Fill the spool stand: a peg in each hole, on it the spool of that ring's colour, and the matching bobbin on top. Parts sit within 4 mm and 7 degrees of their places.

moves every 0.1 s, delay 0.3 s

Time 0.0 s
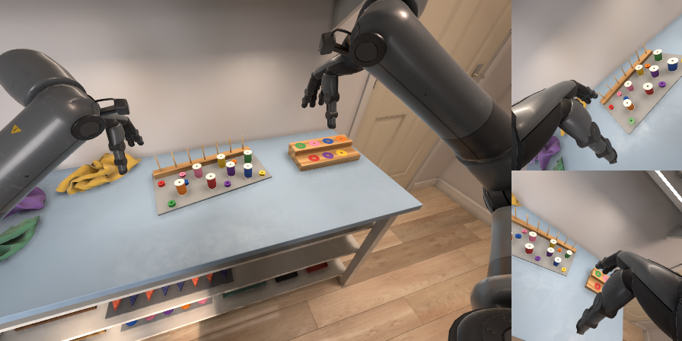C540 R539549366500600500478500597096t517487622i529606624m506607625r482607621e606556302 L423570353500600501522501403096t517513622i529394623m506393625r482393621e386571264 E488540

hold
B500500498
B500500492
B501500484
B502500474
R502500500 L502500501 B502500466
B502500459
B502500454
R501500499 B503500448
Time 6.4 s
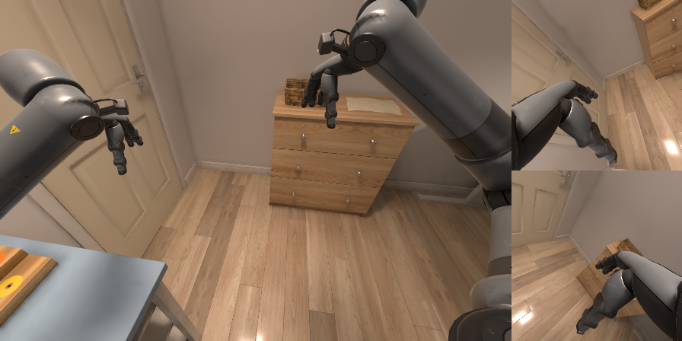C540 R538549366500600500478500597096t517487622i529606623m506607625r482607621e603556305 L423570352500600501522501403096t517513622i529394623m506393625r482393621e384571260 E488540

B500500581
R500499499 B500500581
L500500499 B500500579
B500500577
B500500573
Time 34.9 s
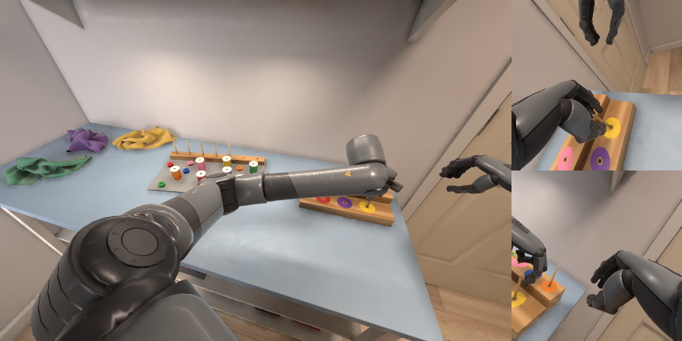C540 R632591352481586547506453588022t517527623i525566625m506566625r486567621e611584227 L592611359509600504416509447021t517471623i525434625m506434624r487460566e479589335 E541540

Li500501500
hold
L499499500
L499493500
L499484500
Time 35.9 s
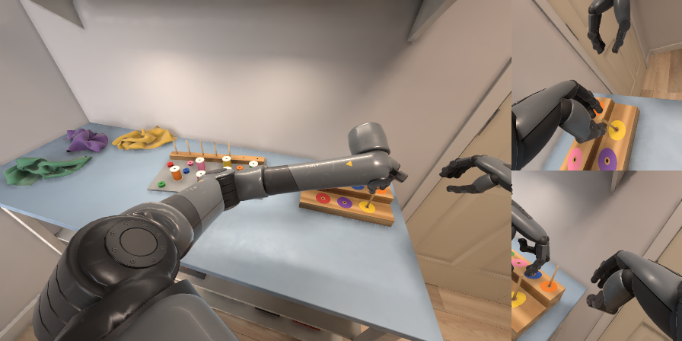C540 R632591352481586547506453588022t517527623i525566625m506566625r486567621e611584227 L590600360509600504416509447020t517471623i525435625m506435624r487460566e479584338 E541540

L454490527499498502500
L454495527
L454498527499499502500
L454499528e463492499
L453499528499499501500
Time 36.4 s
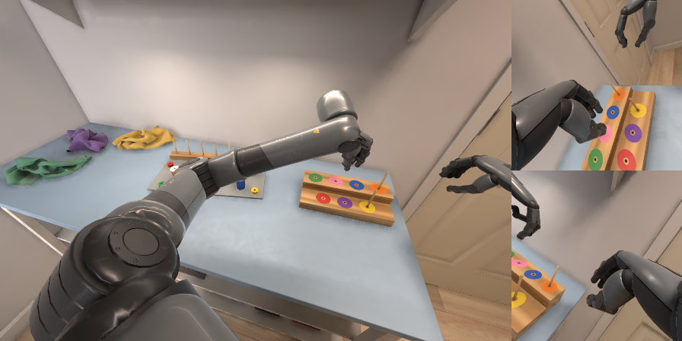C540 R632591352481586547506453588022t517527623i525566625m506566625r486567621e611584227 L567591373508600503417508445020t517471623i525435625m506435624r487460566e462581340 E541540

L453499528500499502500
L454499527500499502500
L454499528499499501500
L454500528499499501500
L453500528499498501500
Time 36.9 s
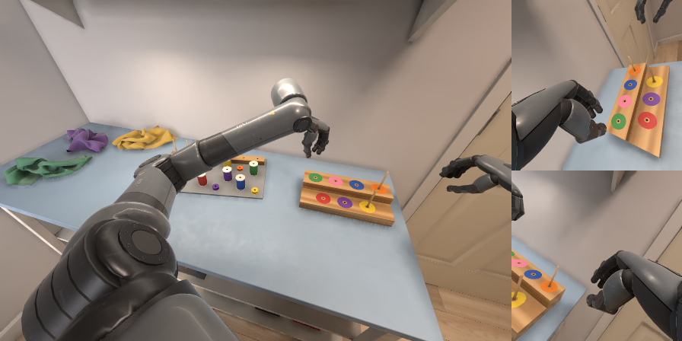C540 R632591352481586547506453588022t517527623i525566625m506566625r486567621e611584227 L542590388505600503418506444020t517471623i525435625m506435624r487460566e443577338 E541540

L453499528500498502500
L454499527500499502500
L454499527
L453499528499499501500
L454500528499498502500
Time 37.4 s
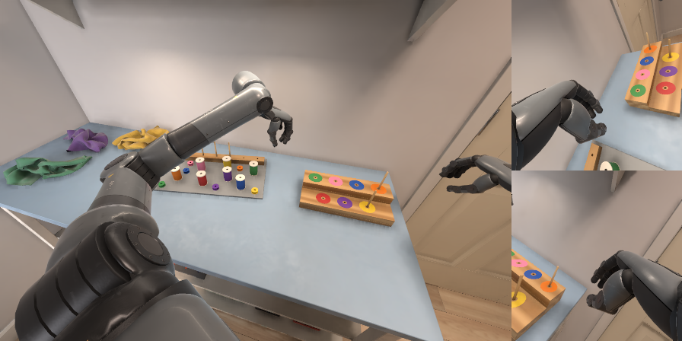C540 R632591352481586547506453588022t517527623i525566625m506566625r486567621e611584227 L516590403503600502419504442020t517471623i525435625m506435624r487460566e431573334 E541540

L454501528
L454503527500498502500
L454506527
L456511526499499501500
L463518523
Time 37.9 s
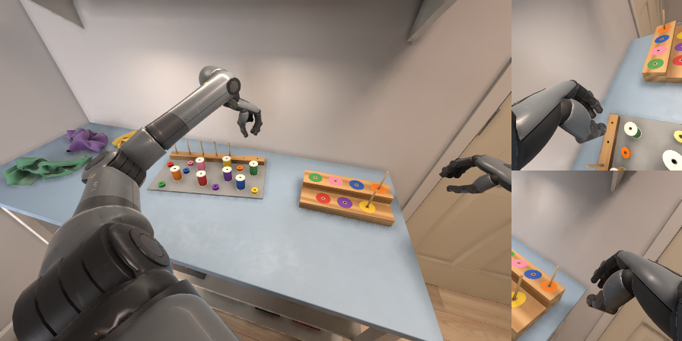C540 R632591352481586547506453588022t517527623i525566625m506566625r486567621e611584227 L490590418501600501420501440020t517471623i525435625m506435624r487460566e426570332 E541540

L472524517
L484523509
L494517503
L499510500
L500504500
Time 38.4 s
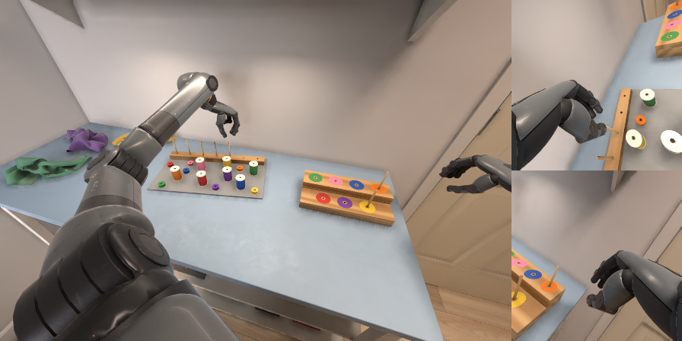C540 R632591352481586547506454588022t517527623i525566625m506566625r486567621e611584227 L472601428501600499421500439020t517471623i525435625m506435624r487460566e428571332 E541540

hold
hold
hold
L501504500
L501509500
L500516500
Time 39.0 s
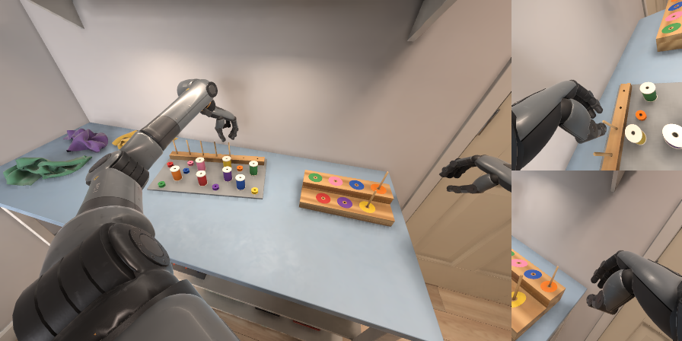C540 R632591352481586547506454588022t517527623i525566625m506566625r486567621e611584227 L472603429500600500421500439020t517471623i525435625m506435624r487460566e428572332 E541540

L500519500
L500517500
L500512500
hold
L500501499
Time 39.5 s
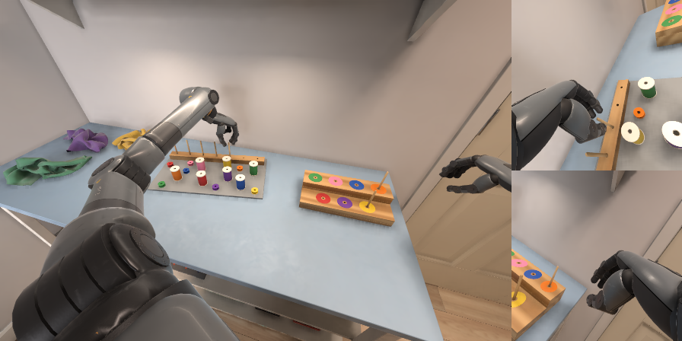C540 R632591352481586547506454588022t517527623i525566625m506566625r486567621e611584227 L472611429500600500421500439020t517471623i525435625m506435624r487460566e428575331 E541540

Lt500498500i500503500m500502500
Lt500496500i500505500m500505500
hold
L500500500t500496500i500505500m500505500
Lt500497500i500505500m500505500
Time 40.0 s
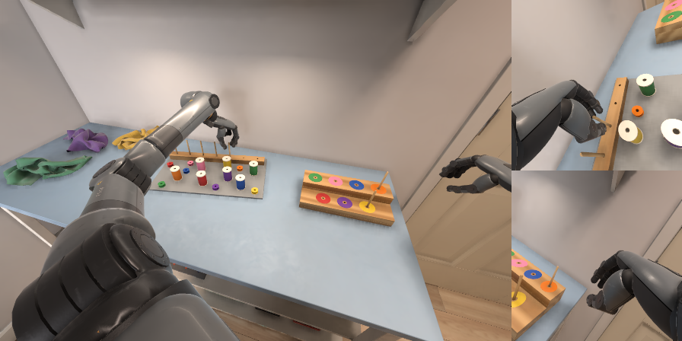C540 R632591352481586547506453588022t517527623i525566625m506566625r486567621e611584227 L472612429500600500421500439016t517470623i525438625m506437624r487460566e428576331 E541540

Lt500497500i500505500m500505500
Lt500497500i499506500m500505500
Lt500497500m500505500
Lt500496501i500504500
hold
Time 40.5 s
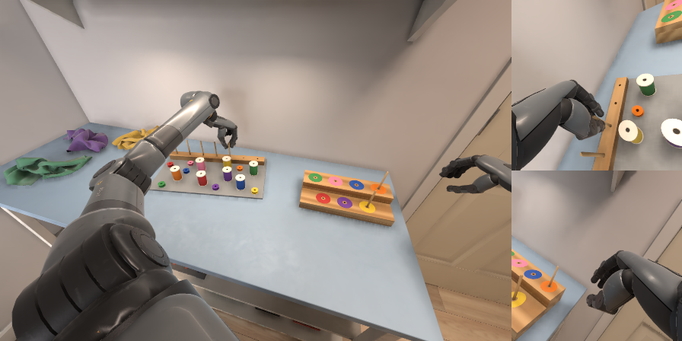C540 R632591352481586547506453588022t517527623i525566625m506566625r486567621e611584227 L472612429500600500421500439002t517464623i524446625m506446625r487460566e428576331 E541540

Lt500499499i500502499
Lt500499499i500502499m500501499r500500499
L500499500t500497499i500504499m500503499
L500492500r500500498
L500483500
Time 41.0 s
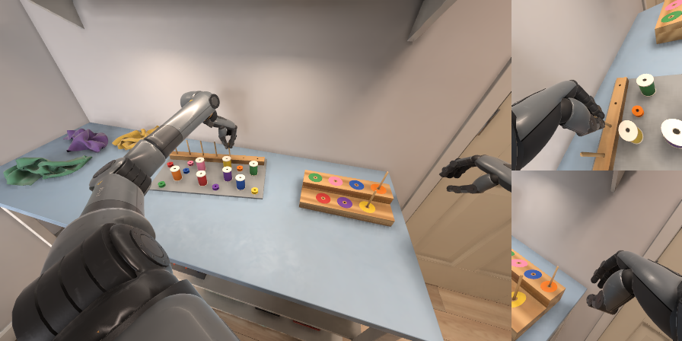C540 R632591352481586547506453588022t517527623i525566625m506566625r486567621e611584227 L472612429500600500421500439000t517463624i524449625m506448625r487460566e428576331 E541540

L500473500
L500467500e498483503
L500471500e499485503
L500478500
L500489500
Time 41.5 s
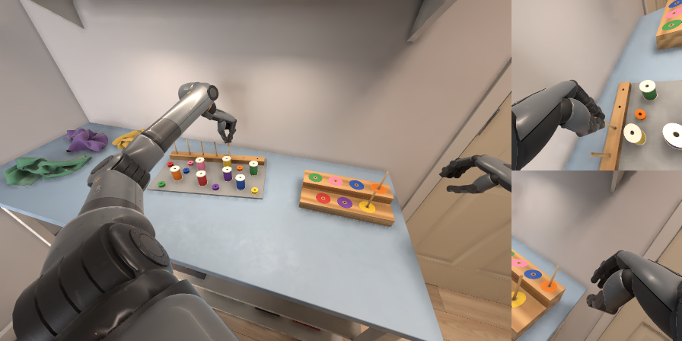C540 R632591352481586547506453588022t517527623i525566625m506566625r486567621e611584227 L472602429500600500421500439000t517462624i524451624m506449625r487460564e428572332 E541540

L500496500
hold
hold
hold
hold
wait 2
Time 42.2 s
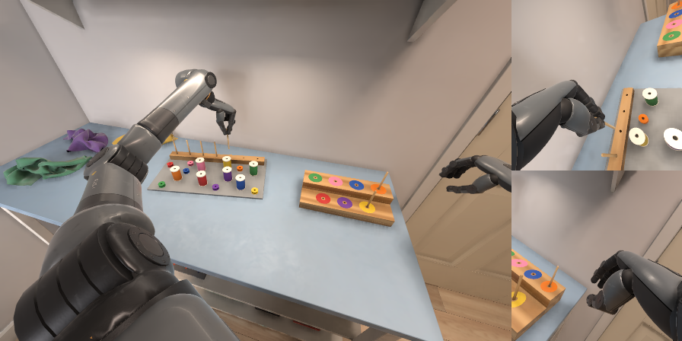C540 R632591352481586547506453588022t517527623i525566625m506566625r486567621e611584227 L472596429500600500421500439000t517462624i524451624m506449625r487460564e428569333 E541540

hold
L502493499
L506484497
L517477492
L530474486
L541479481
L547486479501501500500
L550493478501502500500
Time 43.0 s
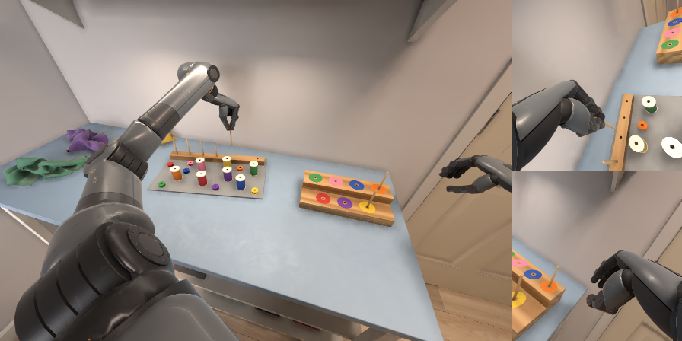C540 R632591352482586547506454588022t517527623i525566625m506566625r486567621e611584227 L480587425500600500421500439000t517462624i524451624m506449625r487460564e428567334 E541540

L551497477500502500500
L551499477
L551499477500501499500
L551499476501502499500
L551499476
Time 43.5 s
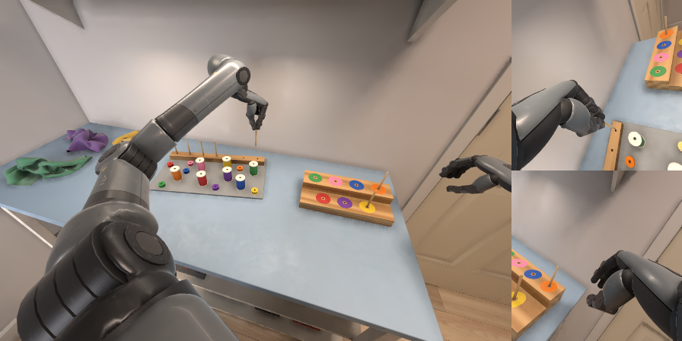C540 R632591352482586547506454588022t517527623i525566625m506566625r486567621e611584227 L507583414500600500420500441000t517462624i524451624m506449625r487460564e434569337 E541540

L551499477500501499500
L550500477500501499500
L550500477
L551499477501502500500
L551499477
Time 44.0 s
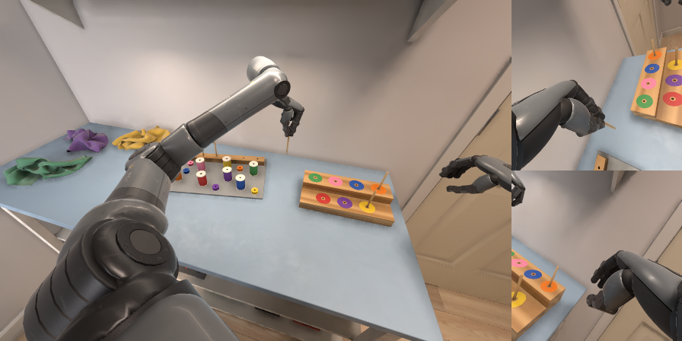C540 R632591352482586547506454588022t517527623i525566625m506566625r486567621e611584227 L535583401501600501418501443000t517462624i524451624m506449625r487460564e447572341 E541540

L550499477500501499500
L550500477500502499500
L550502477501502499500
L550506477e536498498
L549511478501501499500
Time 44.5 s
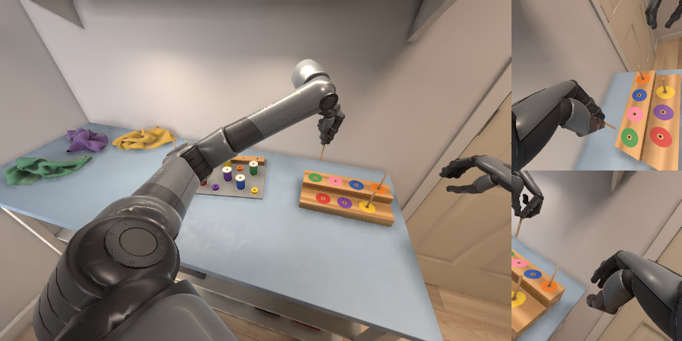C540 R632591352482586547506454588022t517527623i525566625m506566625r486567621e611584227 L563583389501600501417501445000t517462624i524451624m506449625r487460564e466573343 E541540

L543518481
L533524485
L518523492
L506519497
L500511499
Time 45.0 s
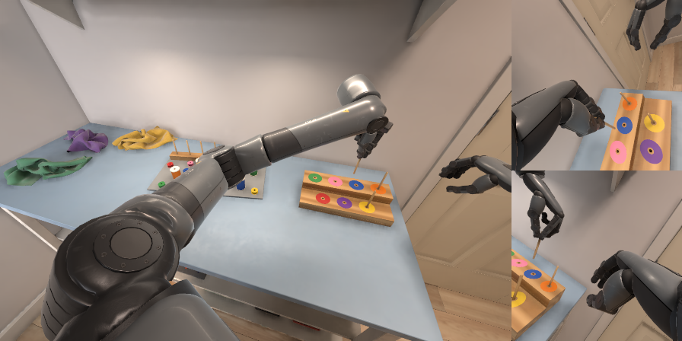C540 R632591352481586547506454588022t517527623i525566625m506566625r486567621e611584227 L587591379501600502416502446000t517462624i524451624m506449625r487460564e484574341 E541540

L499505499
hold
L500500500
hold
hold
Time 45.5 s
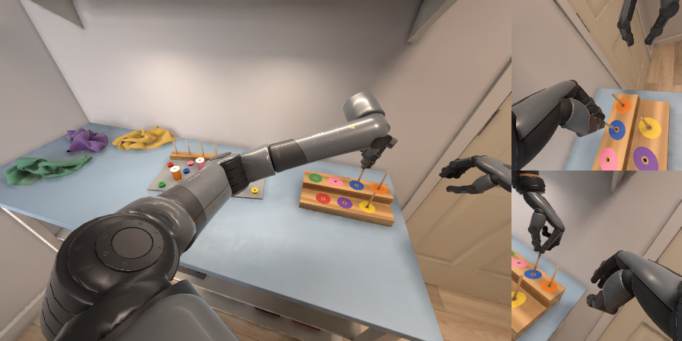C540 R632591352481586547506453588022t517527623i525566625m506566625r486567621e611584227 L589596378502600503416503446000t517462624i524451624m506449625r487460564e484577340 E541540

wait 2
L501503501500500501500
L501507501499500502500
L501508500
L501507500
L500505500
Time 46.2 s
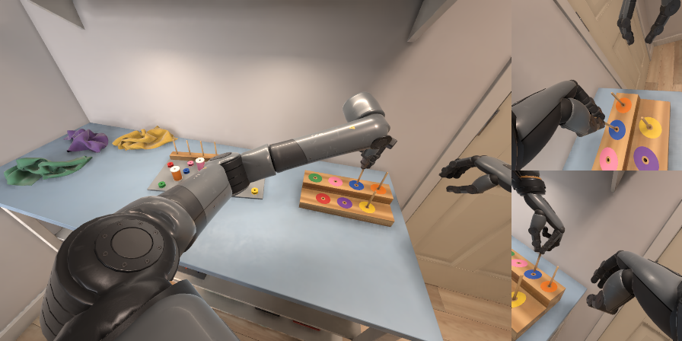C540 R632591352481586547506453588022t517527623i525566625m506566625r486567621e611584227 L589598378500600502416501446000t517462624i524451624m506449625r487460564e485577339 E541540

hold
L499501500
hold
hold
hold
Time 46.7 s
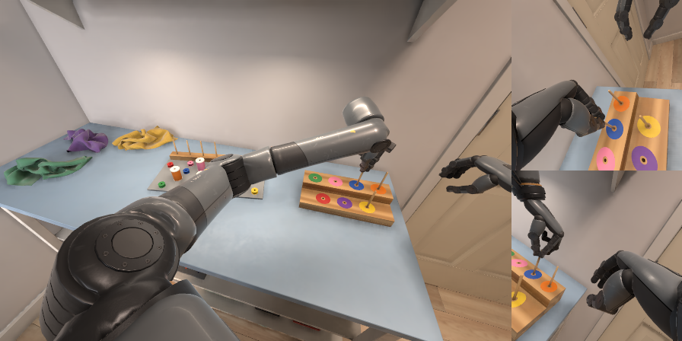C540 R632591352481586547506453588022t517527623i525566625m506566625r486567621e611584227 L589600378500600502416501446000t517462624i524451624m506449625r487460564e485578339 E541540

L500504500
L500508501
L500509501
L500508500
hold
L500501500i500501500
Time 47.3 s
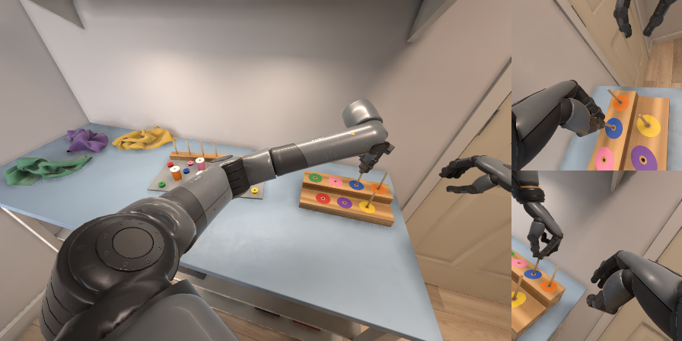C540 R632591352481586547506453588022t517527623i525566625m506566625r486567621e611584227 L589602379500600502416501446000t517462624i524451624m506449625r487460564e485579339 E541540

L500500500t500500499i500497501m500498500
Lt500505499i501491501m500491500r500500501
Lt500509500i501485501m500488500r500500502
Li501485500m500488500
Li501493498
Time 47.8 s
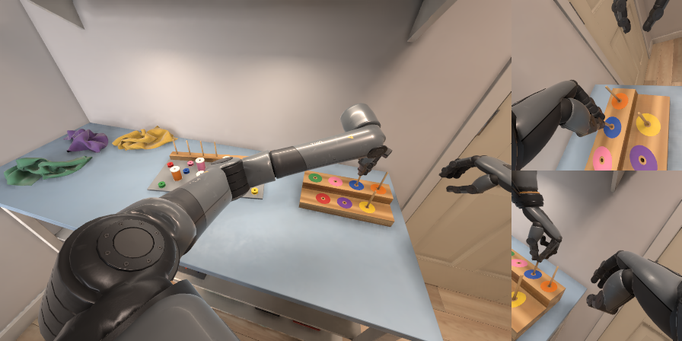C540 R632591352481586547506453588022t517527623i525566625m506566625r486567621e611584227 L589604379500600502416501446000t517463623i524449625m506446625r487460565e485579339 E541540

Li500495499m500497500
hold
hold
hold
L500492500
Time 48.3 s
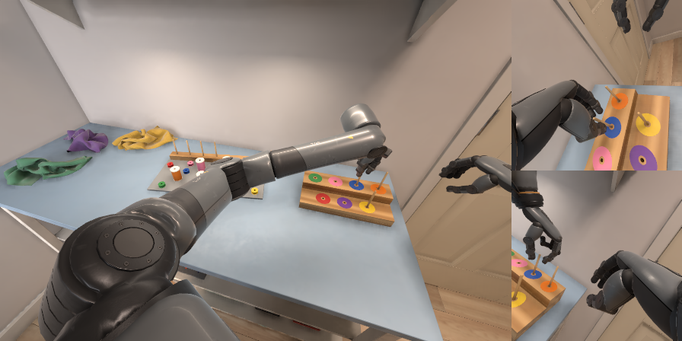C540 R632591352481586547506453588022t517527623i525566625m506566625r486567621e611584227 L589604379500600502416501446020t517471624i525436625m506435625r487460566e485579339 E541540

L499483500
L495470502
L488462505
L473465511
L459476516500499500500e469492509
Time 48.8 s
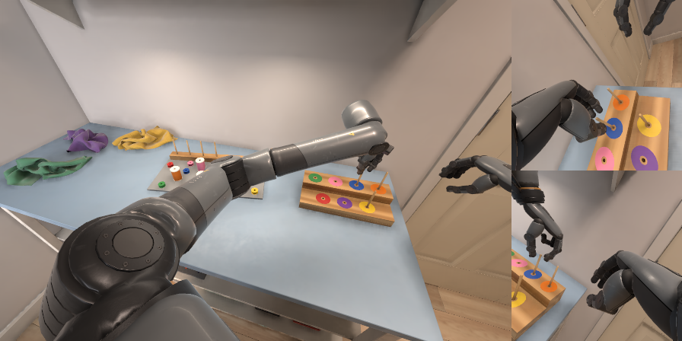C540 R632591352481586547506454588022t517527623i525566625m506566625r486567621e611584227 L589599379500600502416501446020t517471624i525435625m506435625r487460566e485577339 E541540

L451487520500497500500e460497507
L449494521499496500500e460500504
L449499520499496501500
L450501520500497501500
L449502521500497500500
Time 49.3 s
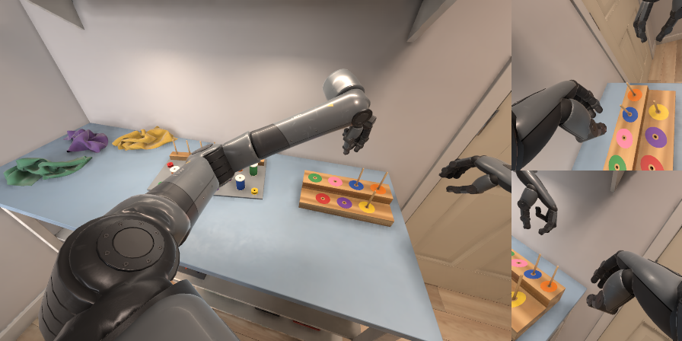C540 R632591352481586547506453588022t517527623i525566625m506566625r486567621e611584227 L570586386501600502417502444020t517471624i525435625m506435625r487460566e469573343 E541540

L449502521499497500500
L448502521499497501500
L449502520499497501500
L450502520499497500500
L450502521500497500500
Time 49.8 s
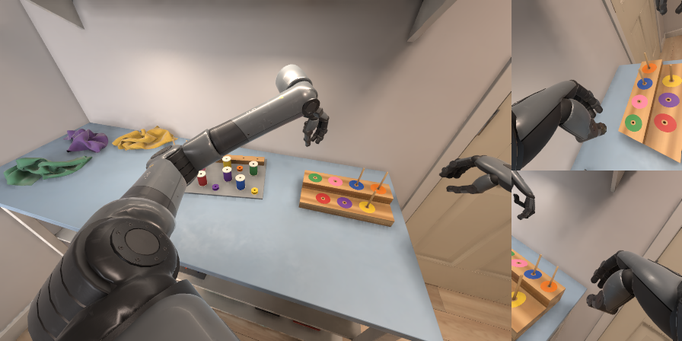C540 R632591352481586547506453588022t517527623i525566625m506566625r486567621e611584227 L539586398500600501421501438020t517471624i525435625m506435625r487460566e448573341 E541540

L449502521500497500500
L449502521500497501500
L449502520499497501500
L449502520499497500500
L450502521500497500500e482492491
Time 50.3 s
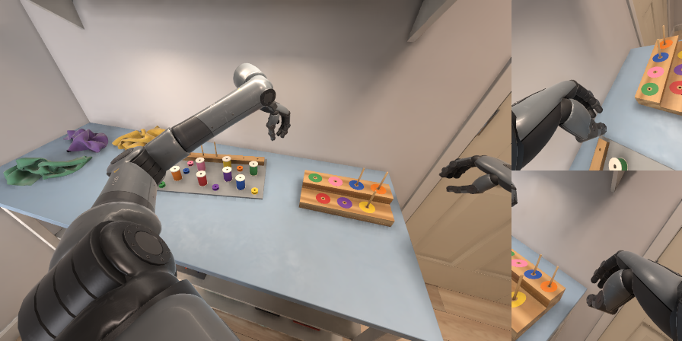C540 R632591352481586547506453588022t517527623i525566625m506566625r486567621e611584227 L511587409500600501425501434020t517471624i525435625m506435625r487460566e432571335 E541540

L450502521500497501500
L449504521500496501500
L449506520500496500500
L450509520500496500500
L452513520500497501500
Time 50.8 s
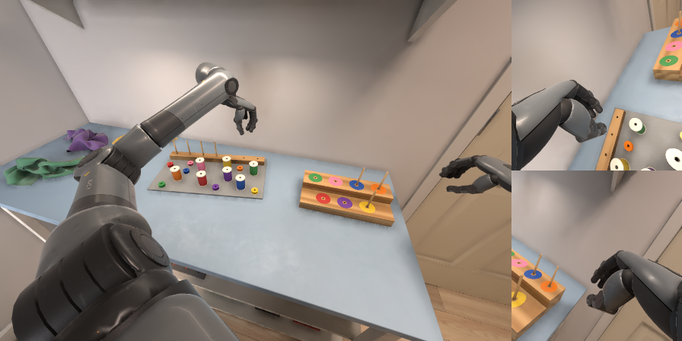C540 R632591352481586547506453588022t517527623i525566625m506566625r486567621e611584227 L483589421500600500429500430020t517471624i525435625m506435625r487460566e423568330 E541540

L459520517
L468525513500499500500
L482524507
L494518502
L500510500
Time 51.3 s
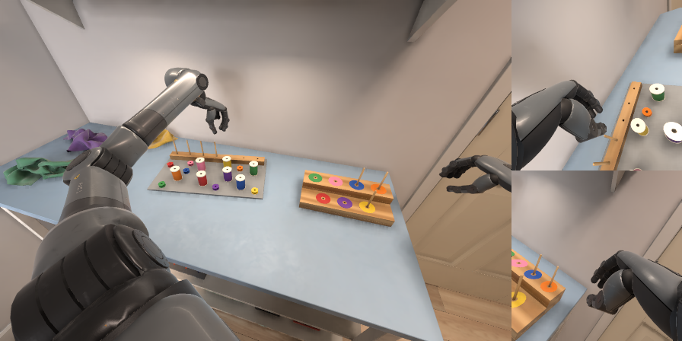C540 R632591352481586547506453588022t517527623i525566625m506566625r486567621e611584227 L461596429500600500432500427020t517471624i525435625m506435625r487460566e422569329 E541540

L501504499
hold
L500500500
hold
hold
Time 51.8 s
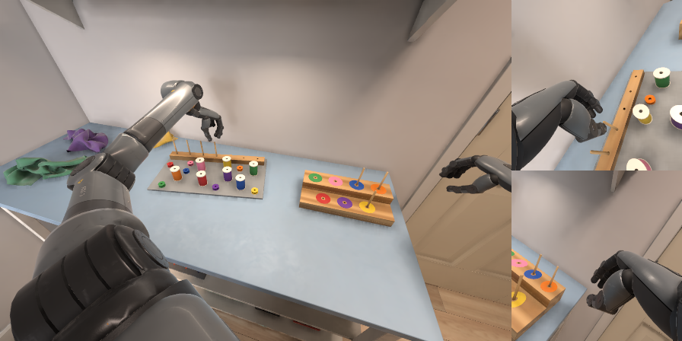C540 R632591352481586547506453588022t517527623i525566625m506566625r486567621e611584227 L457603430500600500432500426020t517471624i525435625m506435625r487460566e421571328 E541540

L500504499
L499509499
L499514499
L500517500
L500515500
L500511499
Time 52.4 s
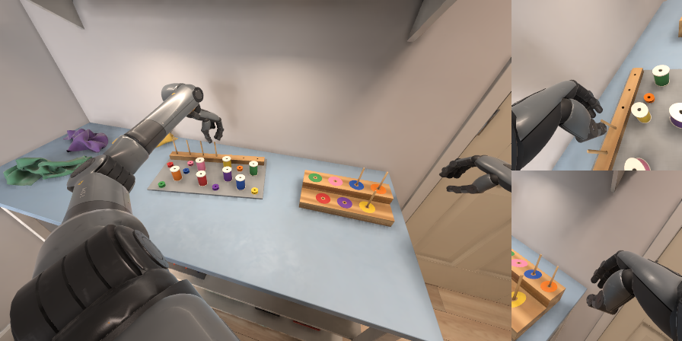C540 R632591352481586547506453588022t517527623i525566625m506566625r486567621e611584227 L457607430500600500432500426020t517471624i525435625m506435625r487460566e422573328 E541540

L500506499
hold
hold
Lt500496500i500503500m500503500
Lt500494500i499505500m500505500
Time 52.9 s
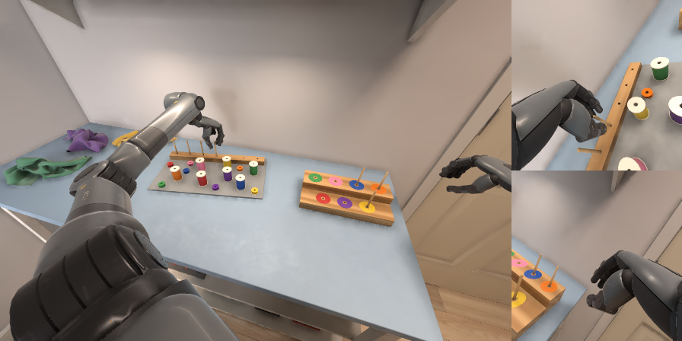C540 R632591352481586547506453588022t517527623i525566625m506566625r486567621e611584227 L457612430500600500432500426020t517471624i525435625m506435625r487460566e422575327 E541540

Lt500494500i499506500m500505500
Lt500494500i499506500m500505500
Lt500495500i499506500m500505500
Lt500495500i499506500m500505500
Lt500495500i499506500m500506500
Lt500496500m500505500
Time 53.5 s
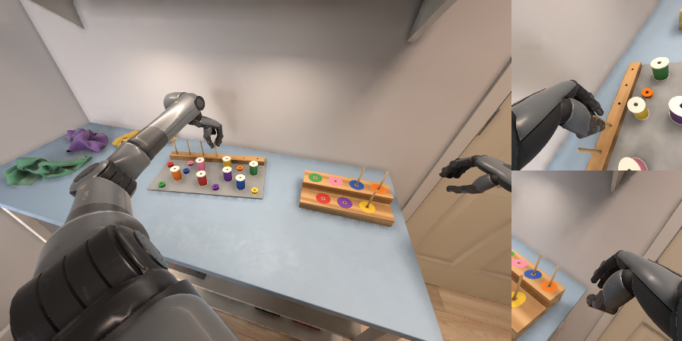C540 R632591352481586547506453588022t517527623i525566625m506566625r486567621e611584227 L457612430500600500432500426003t517463624i524443625m506443625r487460566e422575327 E541540

L500499500t500497499i500502499m500501499
L500492500r500500499
L500484500i500501499r500500498
L500473500
L500467500
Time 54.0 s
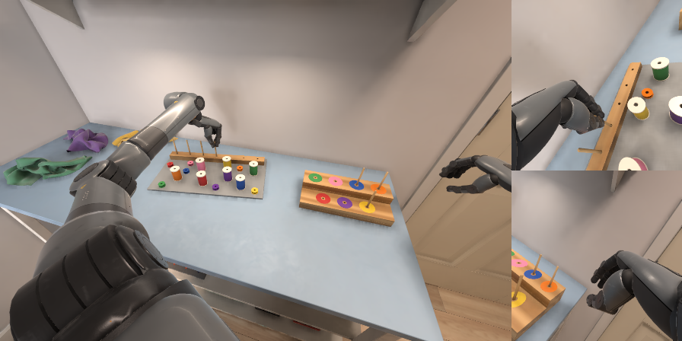C540 R632591352481586547506454588022t517527623i525566625m506566625r486567621e611584227 L457611430500600500432500426000t517460624i524447625m506446625r487460566e422574327 E541540

L500470500
L500479500
L500489500
hold
hold
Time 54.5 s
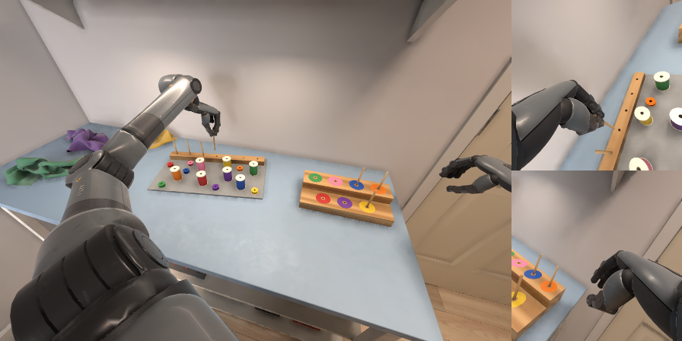C540 R632591352481586547506453588022t517527623i525566625m506566625r486567621e611584227 L457597430500600500432500426000t516459624i524447625m506445624r487460564e422569329 E541540

L502492499e499494501
L505484497e498490501
L516478490
L528477483
L538482478500502500500
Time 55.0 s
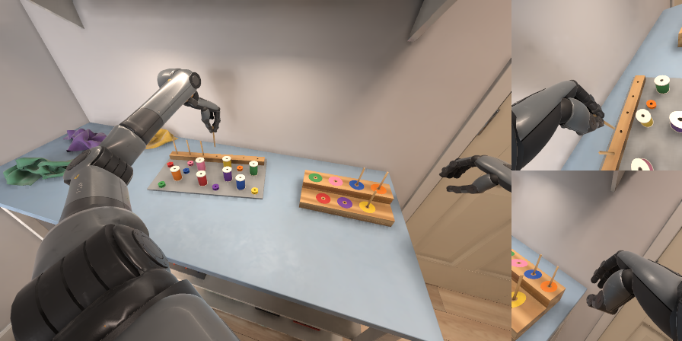C540 R632591352481586547506454588022t517527623i525566625m506566625r486567621e611584227 L458592430500600500432500427000t516459624i524447625m506445624r487460564e421566329 E541540

L544489475500504500500
L547496473499504499500
L548500472499504499500
L547502472500504499500
L547502473500504499500
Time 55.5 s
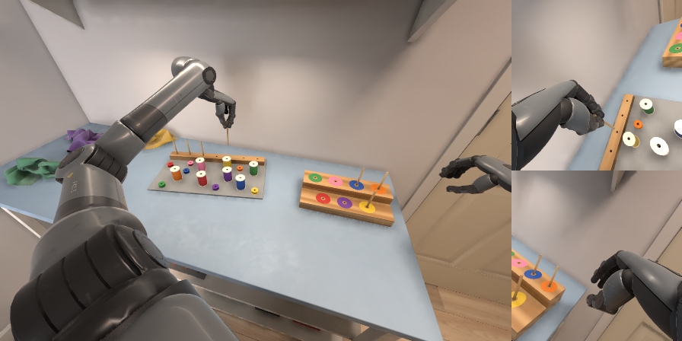C540 R632591352481586547506454588022t517527623i525566625m506566625r486567621e611584227 L479585418500600500429500429000t516459624i524447625m506445624r487460564e420566328 E541540

L548502473
L548502473500503499500
L547502473500504499500
L547502473499503499500
L547502473500503499500
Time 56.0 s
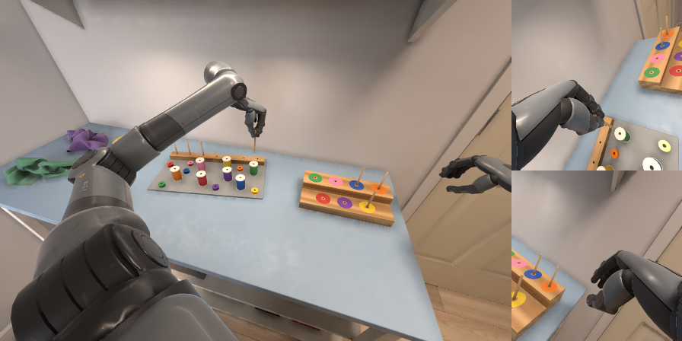C540 R632591352482586547506454588022t517527623i525566625m506566625r486567621e611584227 L505586404501600500425501434000t516459624i524447625m506445624r487460564e424569331 E541540

L547502472500503500500
L547502472500503500500
L548502473500503499500
L547503473500503499500
L547503473500504499500
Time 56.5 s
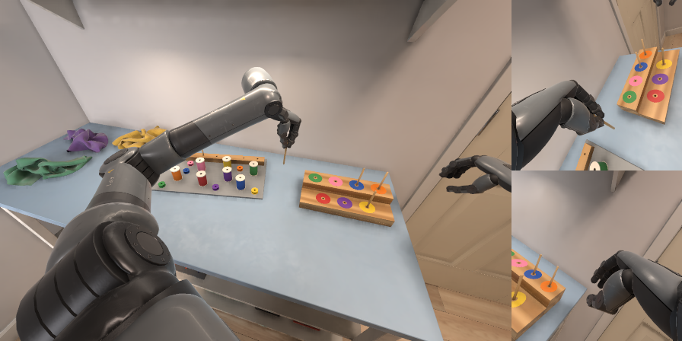C540 R632591352482586547506454588022t517527623i525566625m506566625r486567621e611584227 L531587389501600500421501438000t516459624i524447625m506445624r487460564e436572337 E541540

L547504473500504499500
L547506473500505499500
L546509474500504499500
L544513475500503499500
L537521478
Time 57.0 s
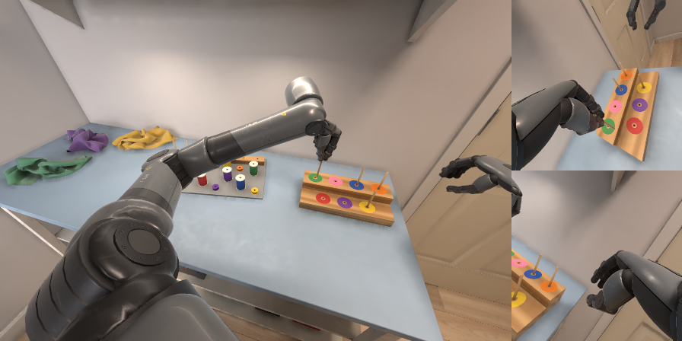C540 R632591352482586547506454588022t517527623i525566625m506566625r486567621e611584227 L557589374502600499417501444000t516459624i524447625m506445624r487460564e455577341 E541540

L528526483
L515523491
L505517497
L500510499
L499505500
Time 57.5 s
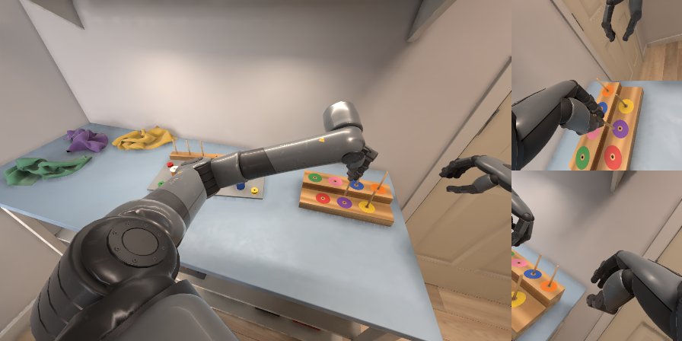C540 R632591352481586547506454588022t517527623i525566625m506566625r486567621e611584227 L575600365502600499415501447000t516459624i524447625m506445624r487460564e468582340 E541540

hold
L500500500
hold
hold
hold
hold
